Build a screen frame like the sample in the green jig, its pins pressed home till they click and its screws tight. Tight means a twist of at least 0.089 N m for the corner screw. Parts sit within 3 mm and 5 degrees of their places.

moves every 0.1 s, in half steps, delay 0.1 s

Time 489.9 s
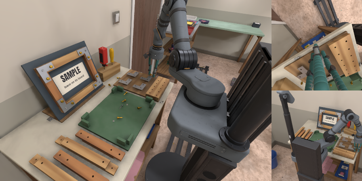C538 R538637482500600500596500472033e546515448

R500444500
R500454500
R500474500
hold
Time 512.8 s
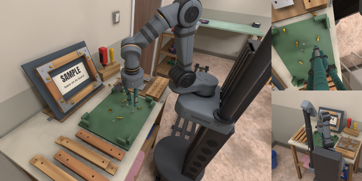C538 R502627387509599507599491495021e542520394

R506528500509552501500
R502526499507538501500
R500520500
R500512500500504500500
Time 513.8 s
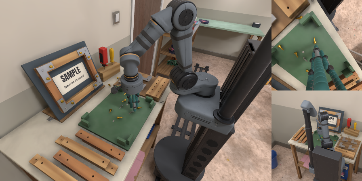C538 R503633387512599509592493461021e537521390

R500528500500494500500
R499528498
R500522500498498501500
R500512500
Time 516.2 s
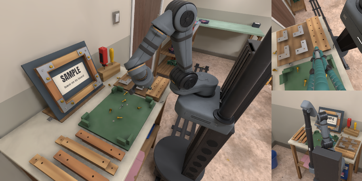C538 R525622420532573560594469487011e535522387

R518530527512492488500
R509524511
R503516503
R500510500
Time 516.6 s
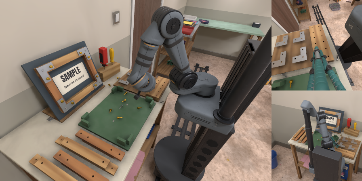C538 R530628428535563570591461489011e525527384

hold
hold
hold
hold
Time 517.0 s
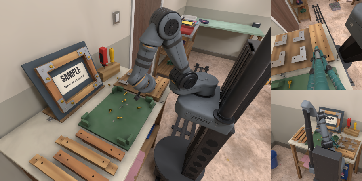C538 R530629428535563569592461489011e524528384

R498504501
R496508502
R496508502
R500506500
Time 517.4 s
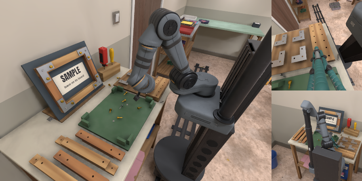C538 R529630428535563569592461489011e523529384

R502506499
R499506498
R495502493
R493496488
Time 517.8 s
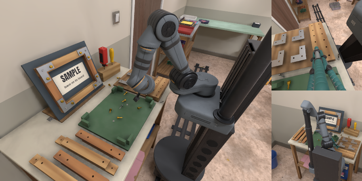C538 R529632428535563569592461489011e522530383

R494496485
R494500485
R493502488
R494504490
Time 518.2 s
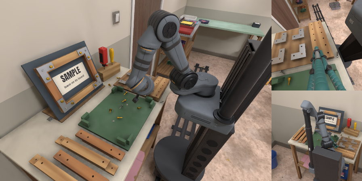C538 R528631425535563569592461489011e522530382

R497506493
R499508498
hold
hold
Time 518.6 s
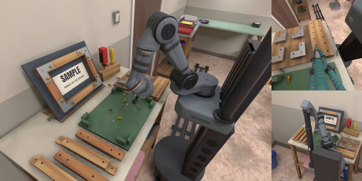C538 R527632424535563569592461489011e521531380

hold
R500500500500500500509
hold
R500500500
hold
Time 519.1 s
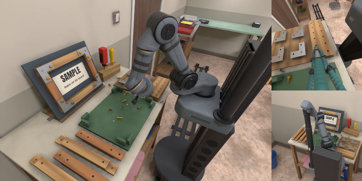C538 R527632424535563569592461489019e521531380

hold
R500494500
R500486500
R500480500
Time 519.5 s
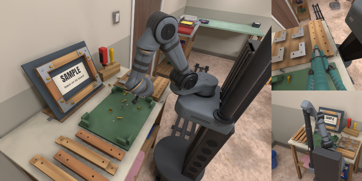C538 R527632424535563569592461489020e521531380

R501478502
R500486500
hold
hold
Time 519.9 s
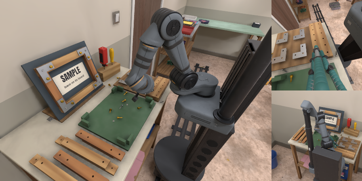C538 R527628424535563569592461489021e525528382

hold
hold
hold
hold
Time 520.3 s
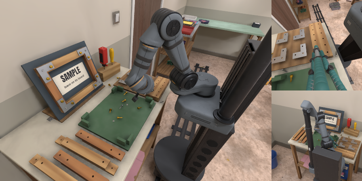C538 R527628424535563569592461489021e525528382

B500502500
B500509500
B500520500
B500532500
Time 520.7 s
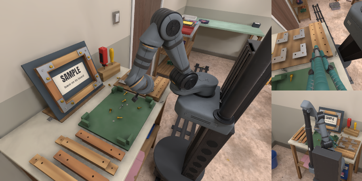C538 R527628423535563569592461489021e524528380

B500543500
B500552500
B500558499
B500562499
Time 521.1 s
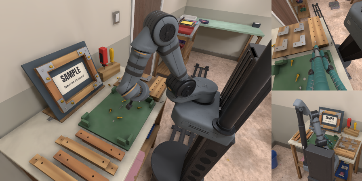C538 R518628407535563569592461489021e516528364

R500500500 B500563500
B500560500
B499556500
B499550499
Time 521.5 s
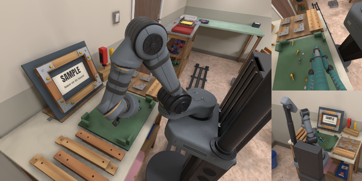C538 R506628382535563569592461489021e503528340

B500541499
B500530500
B500517500
hold
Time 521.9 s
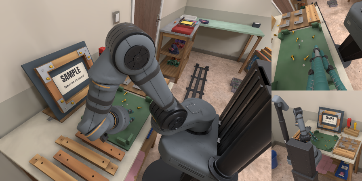C538 R497628365535563569591461489020e494528323

hold
hold
hold
hold
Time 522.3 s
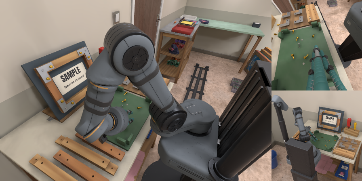C538 R497628365535563569592461489021e494528322

hold
hold
R492490508494498500505
R484480518486496502500
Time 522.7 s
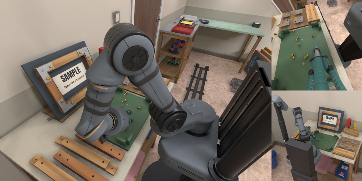C538 R497628364535563569592461489021e494528322

R469482535471490503500
R454490545456484508500
R451498549448482511500
R451502549448478511500
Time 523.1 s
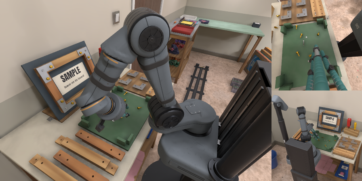C538 R490624371528578556593463504025e505521337

R449504545449476513500
R451506544450476516500
R452514546452476520500
R454522545456476520500
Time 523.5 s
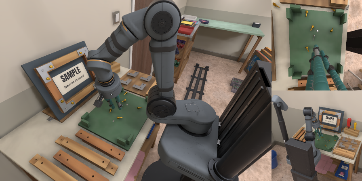C538 R479625381513596525593479531026e516518355

R466528532469482515500
R480530515482490510500
R494526500492494506500
R501518497
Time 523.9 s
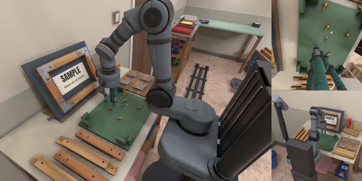C538 R472631389500600501589499546026e513519370

R502508499
R500504500
hold
hold
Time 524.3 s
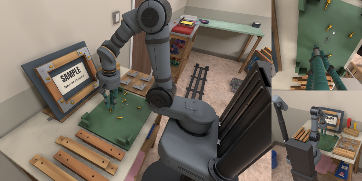C538 R472633389499600500588501547026e512520371

hold
R498514501
R495528504499502498500
R497530503
